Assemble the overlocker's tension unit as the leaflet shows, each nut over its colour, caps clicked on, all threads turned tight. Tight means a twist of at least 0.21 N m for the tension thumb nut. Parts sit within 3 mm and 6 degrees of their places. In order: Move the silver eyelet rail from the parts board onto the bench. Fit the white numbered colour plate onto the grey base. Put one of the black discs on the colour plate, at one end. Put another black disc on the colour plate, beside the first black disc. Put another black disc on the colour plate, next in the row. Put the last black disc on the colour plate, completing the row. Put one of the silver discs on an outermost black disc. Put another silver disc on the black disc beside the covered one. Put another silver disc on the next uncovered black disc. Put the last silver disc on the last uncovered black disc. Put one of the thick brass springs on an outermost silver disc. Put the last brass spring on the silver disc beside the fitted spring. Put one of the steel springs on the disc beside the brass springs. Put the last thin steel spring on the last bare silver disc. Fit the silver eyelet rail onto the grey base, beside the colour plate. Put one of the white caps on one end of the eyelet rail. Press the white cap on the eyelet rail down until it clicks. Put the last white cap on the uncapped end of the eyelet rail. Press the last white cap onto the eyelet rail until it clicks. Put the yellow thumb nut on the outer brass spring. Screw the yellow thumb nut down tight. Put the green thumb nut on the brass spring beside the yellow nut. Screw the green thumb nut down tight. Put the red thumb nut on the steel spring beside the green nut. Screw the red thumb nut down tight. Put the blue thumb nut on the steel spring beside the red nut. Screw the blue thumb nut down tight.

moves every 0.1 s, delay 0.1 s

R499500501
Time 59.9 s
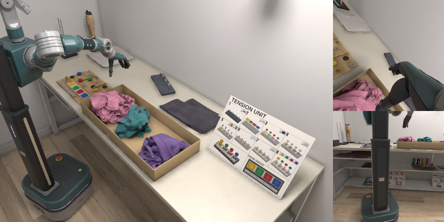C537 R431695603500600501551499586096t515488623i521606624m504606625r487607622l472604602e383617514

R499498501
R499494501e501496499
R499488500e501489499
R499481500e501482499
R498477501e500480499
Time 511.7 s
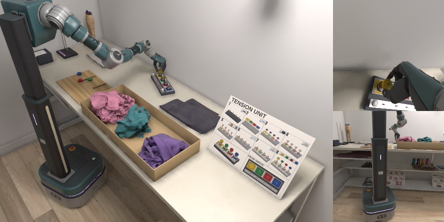C537 R491740686500600500600500506015t513526624i516566625m507545563r490543556l478542551e423682612

Rt500499500i499500500
R499498500i499501500
Rt500498500i499501500
Rt501498500i500501500
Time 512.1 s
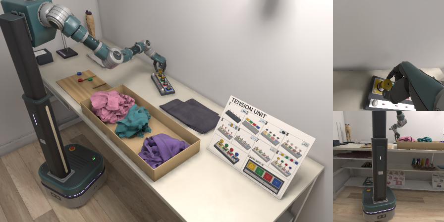C537 R491740686500600500600500505019t512523624i516568625m507545563r490543556l478542551e423682612

Rt501498500i500502500
R498499500t501498500
R498498500t501497500i500502500m500500501r500499501l500500501
R497491500t501494500i499506500m500499505r500498504l501498503
R494481499t502496500m500498507r500499503l501498505
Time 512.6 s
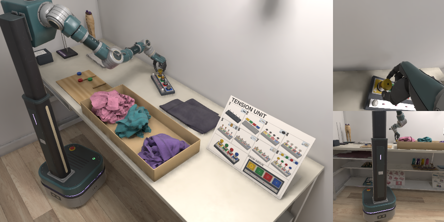C537 R490738686500600500600500505024t513520624i515572626m507545564r490542557l478541552e423681612

R483476498500498500500m500498508r500498506l500499503
R470477498500495500500t501500500m499500506r500499504l500500502
R456485497500492500500m499500504r500500504l500500502
R447492496500491500500r500500503
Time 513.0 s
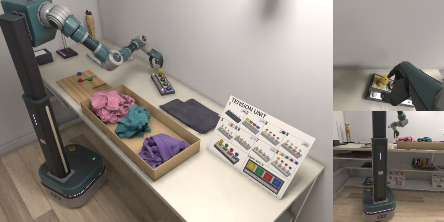C537 R480730686501600501599499511027t515517624i515576626m506543573r490541563l478540556e423683604

R442498496500490500500m500500502l500500502e491507474
R441499496500489501500r500500502l500500502
R441500496499489501500r500500502
R440500496499489501500
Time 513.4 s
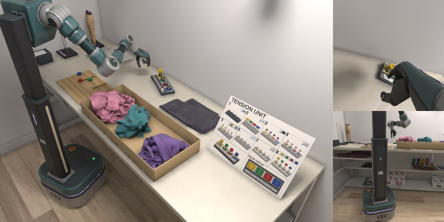C537 R457729684501600500597499525027t515517624i515576626m506543574r490541566l478540558e418686594

R440500496500490500500
R440500496500490501500l501499501
R441501496500489501500e489506488
R441502496500489500500e489506490
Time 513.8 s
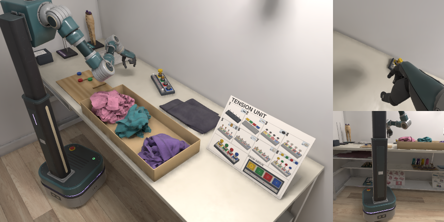C537 R433729682500600500592500539027t515517624i515576626m506543574r490541566l479539560e413689588

R442505496500490500500e487507492
R441507496500490501500
R442509496499489501500
R442511496499489500500
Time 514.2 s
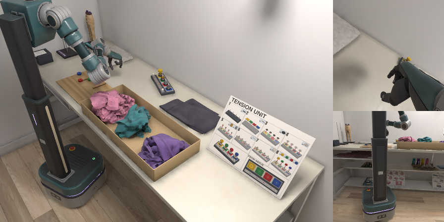C537 R409732681500600500585500552027t515517624i515576626m506543574r490541566l479539560e406693586

R443512496500489500500
R442512496500490501500e481508497
R442511496500490501500e481508499
R443512496500490500500e480508500
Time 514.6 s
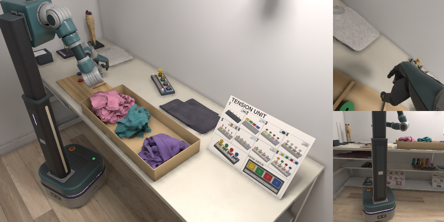C537 R386737679500600500577500564027t515517624i515576626m506543574r490541566l479539560e397697585

R449515496500490500500
R457518497500491500500
R471519497
R484517498
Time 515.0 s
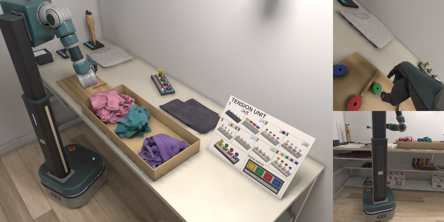C537 R369744678500600500569500573027t515517624i515576626m506543574r490541566l479539560e390699585

R494510500
R498504500
hold
hold
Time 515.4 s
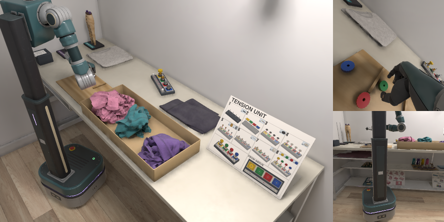C537 R367746678500600500569500573027t515517624i515576626m506543574r490541566l479539560e389700585

R499500500
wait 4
R499507500
R499512500
R499515499
R499513499
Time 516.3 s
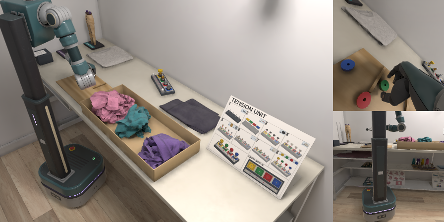C537 R367750678500600500569500573027t515517624i515576626m506543574r490541566l479539560e388700585

R499508500
R499503500
hold
Rt500503500i500497500
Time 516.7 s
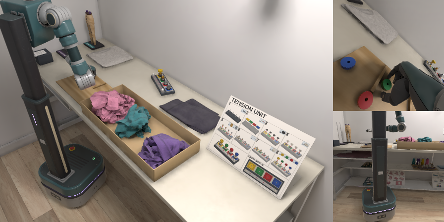C537 R367752678500600501569499572027t515517624i515575625m506543574r490541566l479539560e388700584

Rt500508500i500492500
Rt500502500i500497500
Rt501507499i502491499m500500499r500500498l500500499
Rt501514497i502483496m500500497r500500497l500500497
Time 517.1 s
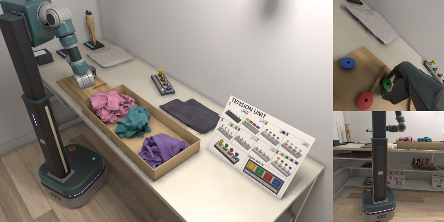C537 R368752678500600501569499572021t515522624i515574625m506543574r490541566l479539559e388700584

Rt502518496i503479495l501500497
Rm500500497r500500497
Rt501515496i502484496m500500497r500500497l501501497
Ri502484496m500500497
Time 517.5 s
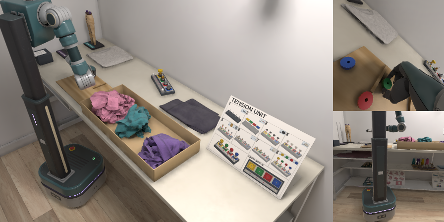C537 R367752678500600501569499572014t515527624i515568625m506543570r490541562l479539556e388700584

Rt501516496m500500497r500500497l500500498
Rm500500497r500500497l500500498
hold
Ri502483496m500500497r500501497l500501498
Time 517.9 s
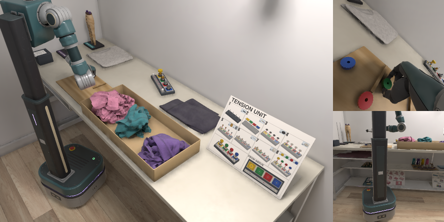C537 R367752678500600501569499572014t515527624i515568625m506543566r491540559l479540553e388700584

R499500499
R499492499e506499501
R502483499m500501498r499501499l500501499
R511473500
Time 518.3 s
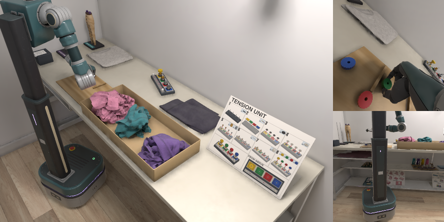C537 R368749678500600500569500573014t515527624i515568625m506544564r490541557l479541552e390699585

R522470500
R536473499m500501499r500501499
R546480498
R552485498e538479490
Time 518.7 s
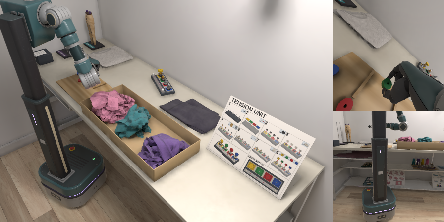C537 R381738677500600500569500572015t515527624i515568625m506545562r490542556l478541551e399696582

R553488497e539476490
R553489498
R553489498
R553488497
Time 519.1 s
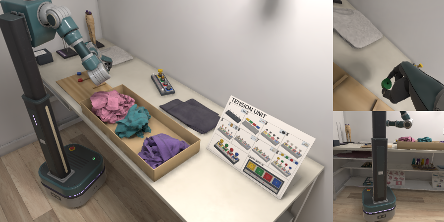C537 R404734676500600500569500573015t515527624i515568625m506545562r490543556l478541551e413686578

R553489497
R553491497
R553493497e527470491
R554495497
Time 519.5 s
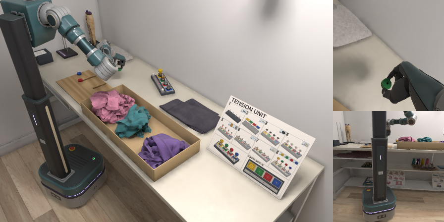C537 R426730675500600500569500573015t515527624i515568625m506545562r490543556l478541551e424675575

R554497497
R554498497
R554498497
R554499497
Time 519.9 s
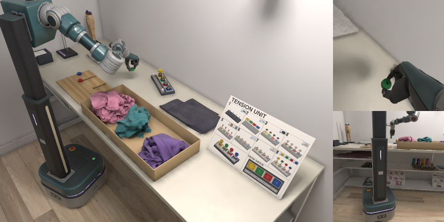C537 R449730674500600500569500573015t515527624i515568625m506545562r490543556l478541551e431666574

R554500497
R554499497
R554498497
R553499497
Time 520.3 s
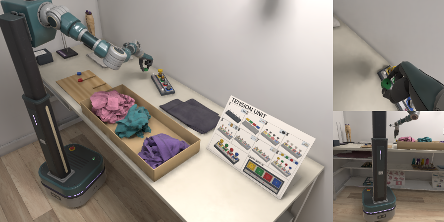C537 R471730673500600500569500573015t515527624i515568625m506545562r490543556l478541551e435661576

R552500496
R547502497
R539505497
R524508498
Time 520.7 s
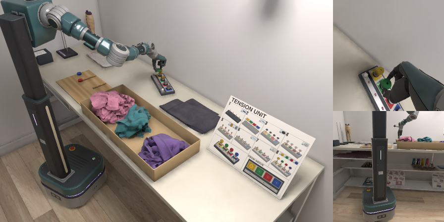C537 R491731672500600500569500573015t515527624i515568625m506545562r490543556l478541551e437661583

R512509499
R503506500
hold
R499499499
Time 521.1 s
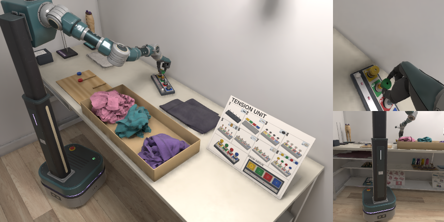C537 R495734672500600500569500573015t515527624i515568625m506545562r490543556l478541551e437662585

hold
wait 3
R498498499
hold
hold
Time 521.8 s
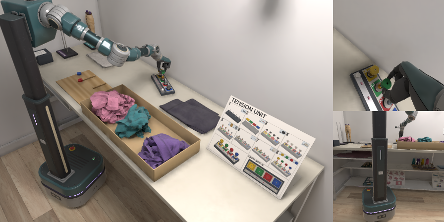C537 R495734671500600500569500573015t515527624i515568625m506545562r490543556l478541551e437662585

Rt500516496
hold
Rt502516496
R499501500
R499502500
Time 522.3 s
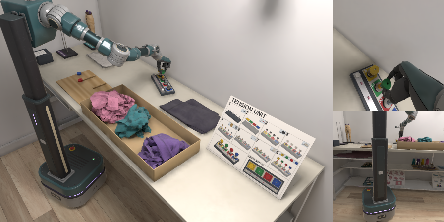C537 R495734671500600500569500573015t515527624i515567625m506545562r490543556l478541551e437662585

R499502500
R498502500
R498502499
R498503499
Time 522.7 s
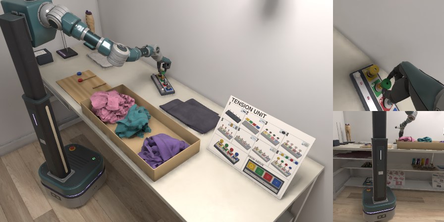C537 R495735672500600500569500573015t515527624i515567625m506545562r490543556l478541551e437663585

R498504499
R498505500
R498504500
R499504500
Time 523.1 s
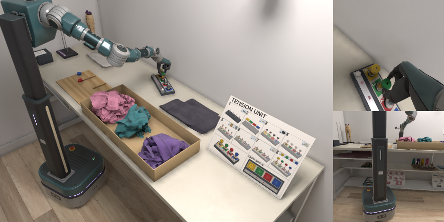C537 R495737671500600500569500573015t515527624i515567625m506545562r490543556l478541551e436664586

R499504499
R498503499
hold
hold
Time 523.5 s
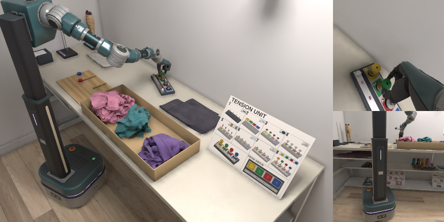C537 R495738672500600500569500573016t515526624i515567625m506545562r490543556l478541551e436665587

Rt500508498i501492498
Rt500501500i500500501
Rt500499500i500501500
Rt500499500i500502500
Rt500498500i500502499
Rt500497500i500502500
Ri500502500
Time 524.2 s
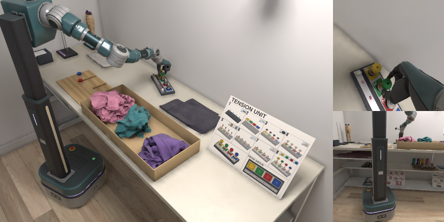C537 R495739671500600500569500573019t515524624i515570625m506545562r490543556l478541551e436665587

Rm500499503r500499502l500499502
Rm500498507r500499504l500499503
R499499500m500499508r500497505l501497504
R495498503m500499507r500499506l501499505
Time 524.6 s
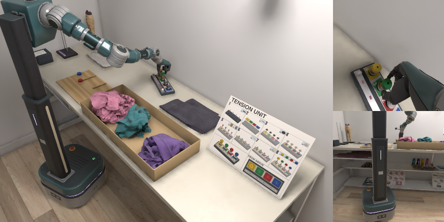C537 R495739671500600500569500573021t515522624i515572625m506543567r490541559l478540553e436665587

R489497509m500500505
R483496508t500502500i501497500m500500504r500500504l500500504
R481497499500499500500t501510498i502490498m500501501r500500501l500500501
R489498490t500503500i500497500m500501501r500500502l500500502
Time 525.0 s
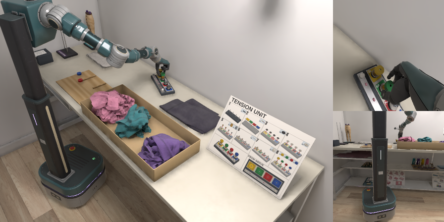C537 R491738674500600500569500573019t515523624i515571625m506543573r490540565l479539558e435665585

R506499486t501511498i501490498m500500499r500500499l500500499
R517499483t499496501i499504501m500500501r500500501l500500501
R521500476
R526500480i496505501
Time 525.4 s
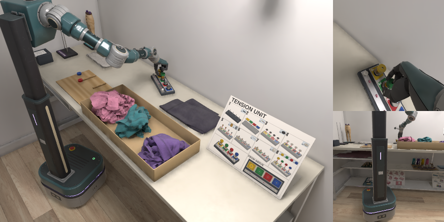C537 R492738672500600501567499574014t516528624i518571626m506543573r490540565l479539559e436663583

R528501499i497495499
R515499520i499496499
R495498524i500498499
R480499520
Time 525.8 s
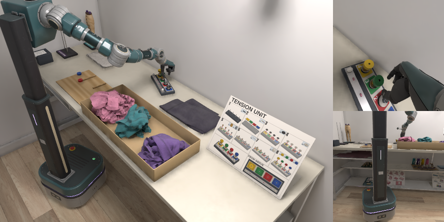C537 R501738671499600500568500573019t515524624i514571625m506543574r490540566l478539559e437665590

R478498520
R476499513t509504500i501499500
R473499496t511510500
R482500481t507509499
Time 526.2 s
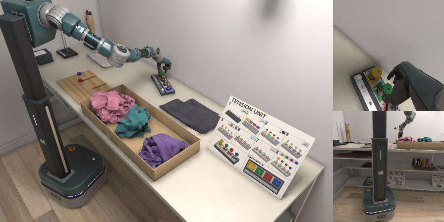C537 R493738676500600500568500573021t514521625i515570625m506543574r490540566l478539559e435666588

R501499478t501502500
R515498480t498499500
R520499477i499499500
R523500483i498494500
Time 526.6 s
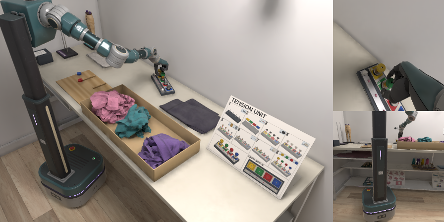C537 R493738670500600501567500574021t516525624i516577626m506543574r490540566l478539559e436663583

R524500503i498490499
R514499521i500495499
R495498523i500499500
R481499519i501501500
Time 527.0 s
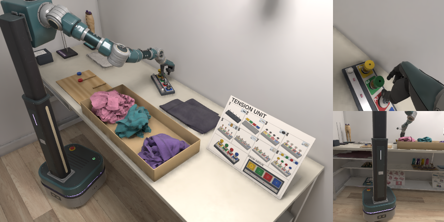C537 R501738671500600500568500573018t514523624i515568625m506543574r490540566l478539559e437665590

R478499520i500501500e498504507
R476499514t509504500
R473499496t511510500
R481500481t507510499
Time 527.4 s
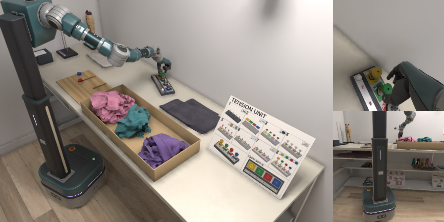C537 R493738676500600500568500573021t514520624i515569625m506543574r490540566l478539559e436665588

R501499477t501502500
R515498480t498499500
R520499477i499499500
R522500483499501500500
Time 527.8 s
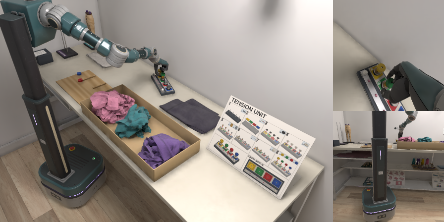C537 R493738670500600501567499574021t516525624i516577626m506543574r490540566l478539559e437662583

R524500503i499490499
R514499521
R495499524i500499500
R482499520
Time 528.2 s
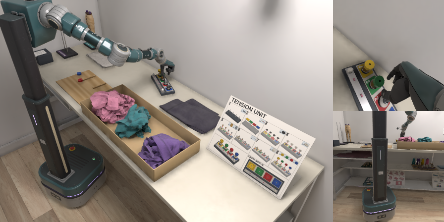C537 R501739671499600500568500573018t514523624i515569625m506543574r490540566l478539559e437664590

R478498520
R475499514t509505500
R472499496t511510500
R482500481t507510500
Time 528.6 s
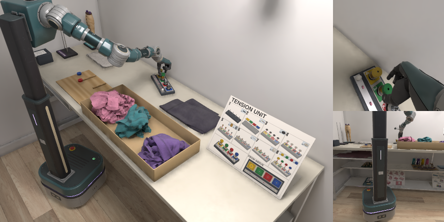C537 R493738677500600500568500573021t514521624i515569625m506543574r490540566l478539559e436665588

R501498477t500502500
R515498480t498499500
R520499477
R522500483
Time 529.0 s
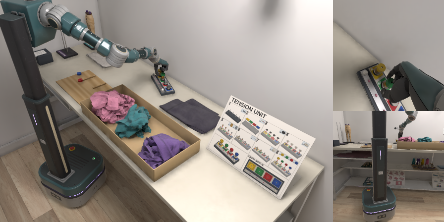C537 R493738670500600501568500574021t516525624i516577626m506543574r490540566l478539559e437662583

R524500503i499490498
R514499521i500496499
R495499524i500499500
R481499520i500501500
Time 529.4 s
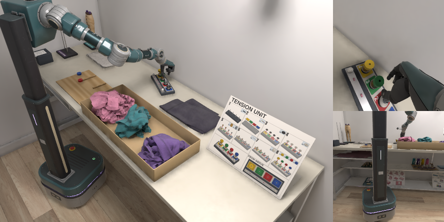C537 R501739671499600500568500573018t515523624i515569625m506543574r490540566l478539559e437664590

R478498521i500501500e499504507
R476499514t509504500
R473499496t511510500
R482500480t506510499
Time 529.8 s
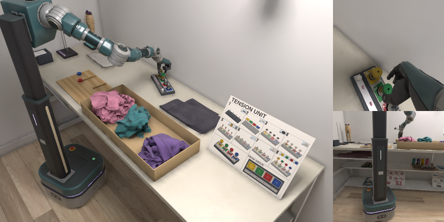C537 R493738677500600500568500573021t514520625i515570625m506543574r490540566l478539559e436665588

R500499477t500502500
R515498481
R520499477t498498500i499498500
R522500484i499493499
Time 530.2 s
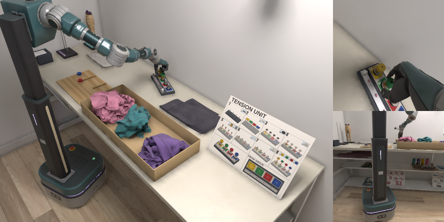C537 R493738670500600501568500574021t516525624i516577626m506543574r490540566l478539559e437661583

R523500503i499490499
R514499521i500496500
R495498523i500499500
R482499519i500501500
